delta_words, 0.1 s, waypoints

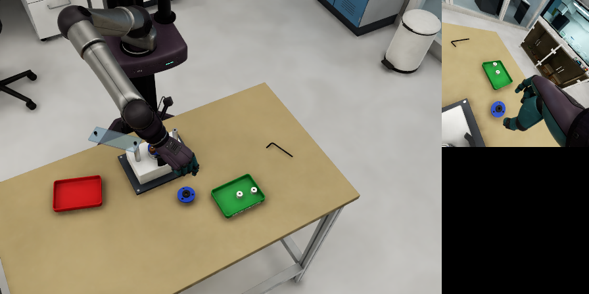R -57 1094 733, 3 100 6, 89 0 -45, 43, tips 15 7 125, 15 87 126, 6 43 74, -10 40 66, -21 39 60. Base. Camera 1255, 4 80 60, 100 -5 0

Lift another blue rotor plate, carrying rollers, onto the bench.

R left 44 up 26 away 59 tipaway 0 close 1t500500500i500500500m500500500r500500500l501500499 B500500501
